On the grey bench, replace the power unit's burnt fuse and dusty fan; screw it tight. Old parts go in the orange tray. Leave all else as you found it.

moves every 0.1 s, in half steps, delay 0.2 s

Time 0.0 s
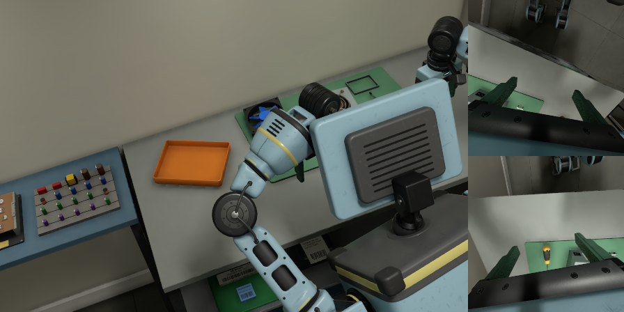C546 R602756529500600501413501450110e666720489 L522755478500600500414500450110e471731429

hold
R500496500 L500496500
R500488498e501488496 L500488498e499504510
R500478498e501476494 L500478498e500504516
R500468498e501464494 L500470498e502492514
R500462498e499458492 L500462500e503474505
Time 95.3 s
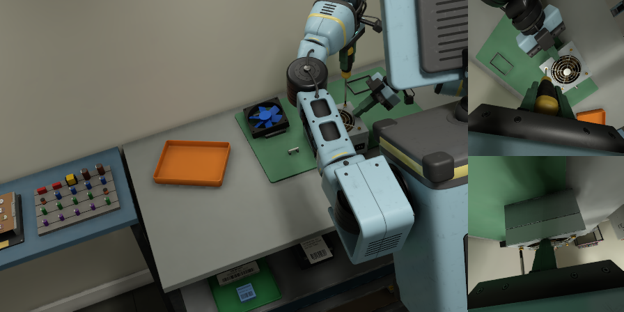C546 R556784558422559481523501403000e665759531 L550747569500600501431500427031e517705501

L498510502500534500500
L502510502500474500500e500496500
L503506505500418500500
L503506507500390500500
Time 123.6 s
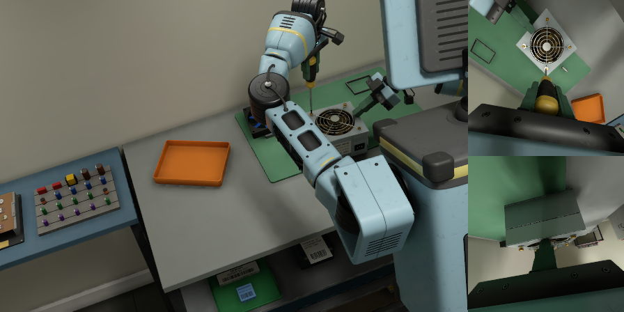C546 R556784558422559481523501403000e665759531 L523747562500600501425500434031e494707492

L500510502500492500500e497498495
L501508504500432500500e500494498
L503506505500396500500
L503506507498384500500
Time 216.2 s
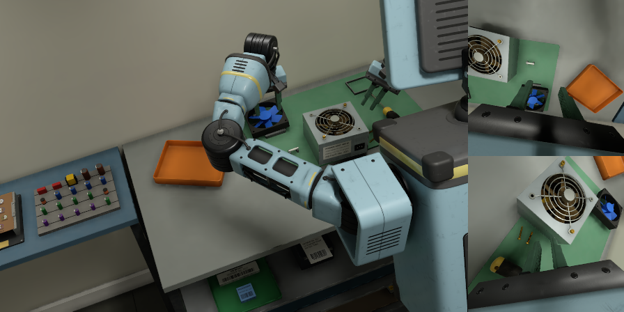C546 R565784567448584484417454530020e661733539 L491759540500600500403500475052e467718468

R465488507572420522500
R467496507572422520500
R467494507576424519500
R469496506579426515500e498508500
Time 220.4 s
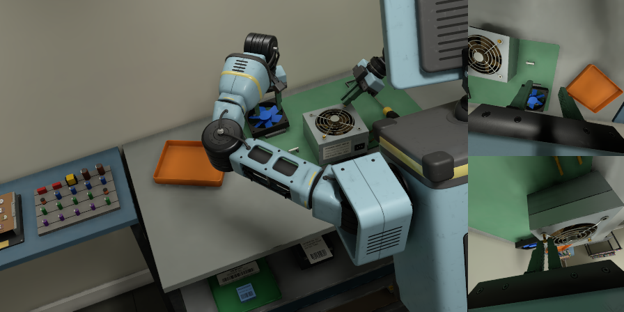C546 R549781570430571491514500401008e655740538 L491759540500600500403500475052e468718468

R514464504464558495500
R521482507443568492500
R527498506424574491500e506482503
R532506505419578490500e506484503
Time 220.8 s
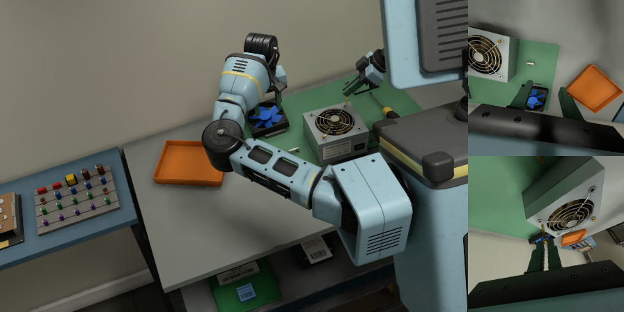C546 R550772570431572504481487403008e659733539 L491759540500600500403500475052e468718468

R532506505421580487500e504486501
R534506503421584485500e504486501
R532506501424584483500e506486501
R535508499426584479500e506486501
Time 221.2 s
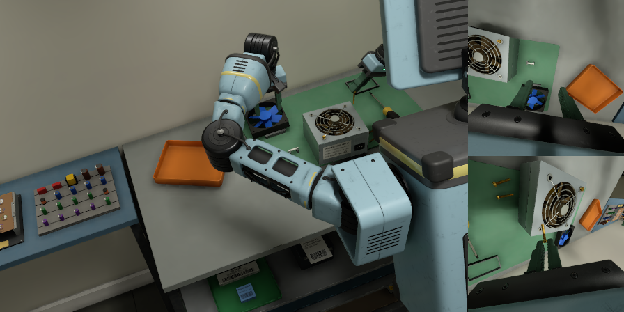C546 R557772571438578497429442459008e661729540 L491759540500600500403500475052e468718468

R533510497430584478500e506486501
R533520497433588476500e506488499
R533544497437588475500e504500499
R529578496445578476500e500522498
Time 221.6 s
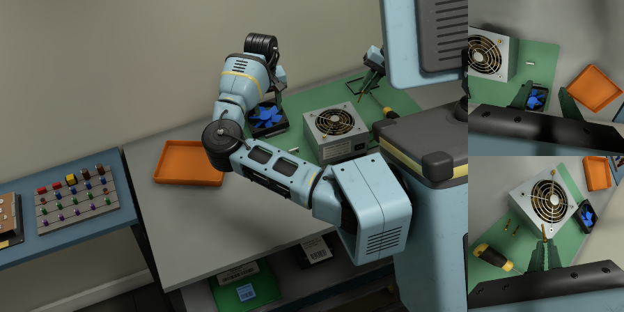C546 R564774571445583490419450532008e662726540 L491759541500600500403500475052e467718468

R523608495454564481500e494542497
R517608496466548485500
R510588497479532489500
R507564497489518494500
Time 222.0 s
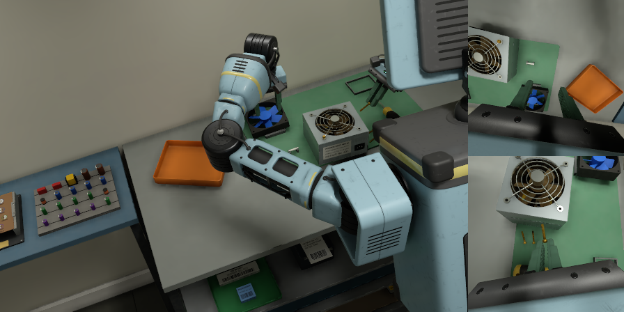C546 R571793570452586483453491588008e661733539 L491759540500600500403500475052e468718468

R504540501496508497500
R502526502
R500524500500500500500
R498516500
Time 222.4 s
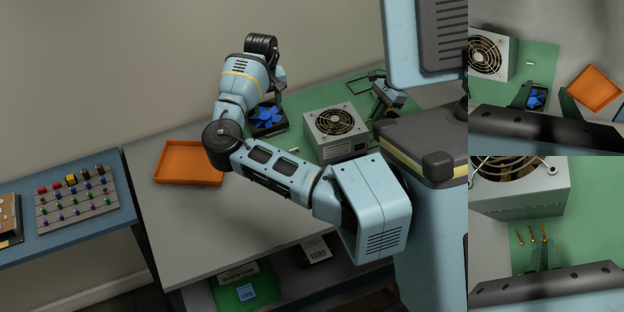C546 R572805570453587482464500593008e659739538 L491759540500600500403500475052e468718468

R498504500500500500500
hold
R500502498
hold
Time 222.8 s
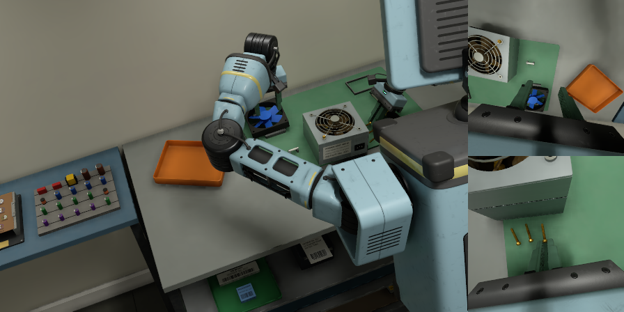C546 R572808570453587482464500593008e659740538 L491759540500600500403500475052e468718468

hold
R500502500500500500509
hold
hold
hold
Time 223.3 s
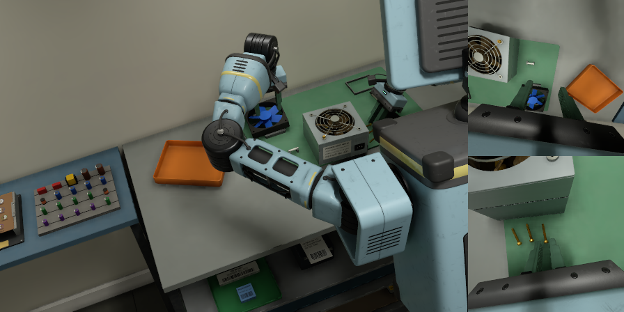C546 R572808569453587482464500593017e659740538 L491759540500600500403500475052e468718468

hold
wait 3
R498476502
R494448499504494501500
R485424492513480506500e511456508
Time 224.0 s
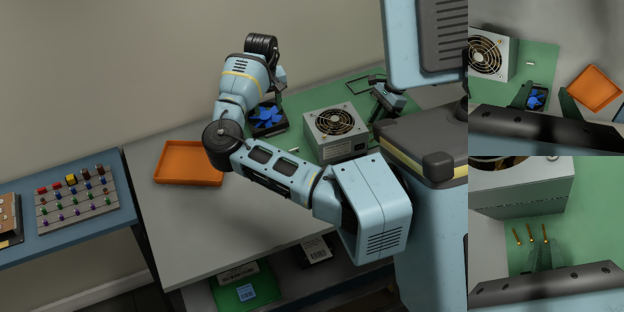C546 R572808569453587482464500593017e659740538 L491759540500600500403500475052e468718468

R476416482524462514500e511454508
R463410477540444520500
R452416469550430521500
R445444462557422522500
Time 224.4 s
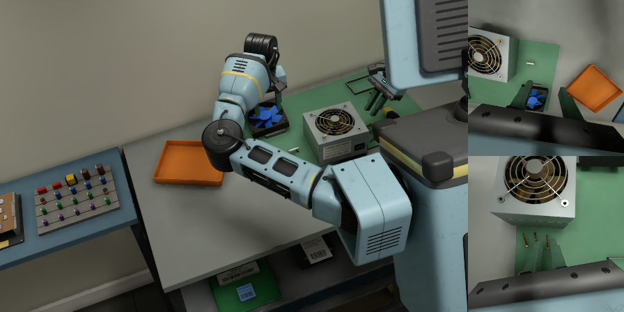C546 R566788567450585486442479579017e661730540 L491759540500600500403500475052e467718468

R443472460561418523500
R443490460562418521500e480504499
R441494459564420519500e476500499
R441494459568422518500e478502499
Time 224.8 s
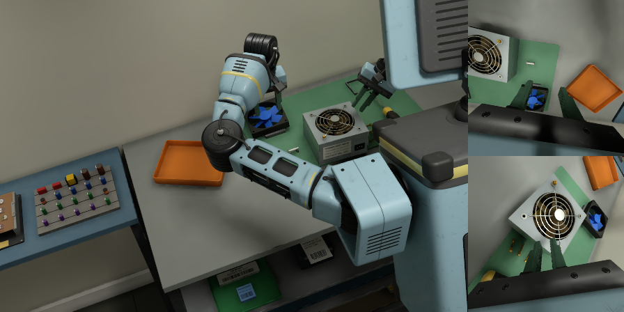C546 R556780559444582491419447525017e660729540 L491759540500600500403500475052e467718468

R444496456570422516500e474504500
R444496456571424514500e470498500
R444494456573426512500e466492497
R446496454574426508500e462490497
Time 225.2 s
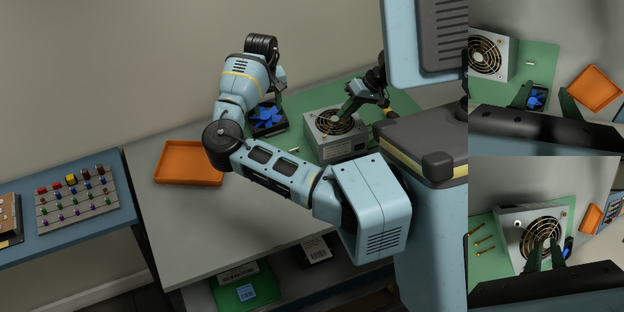C546 R543779550437578498434445449017e654729540 L491759540500600500403500475052e468718468

R448496454572430508500e462488497
R457498464562444507500e466488497
R469496473548460505500
R484500486526478502500
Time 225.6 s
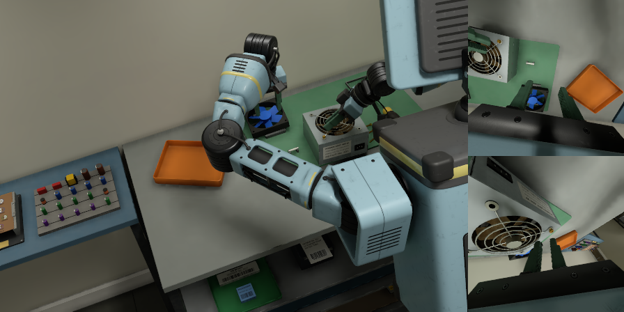C546 R530778539431572505481489402017e644726539 L491759540500600500403500475052e467718468

hold
R500500500
hold
hold
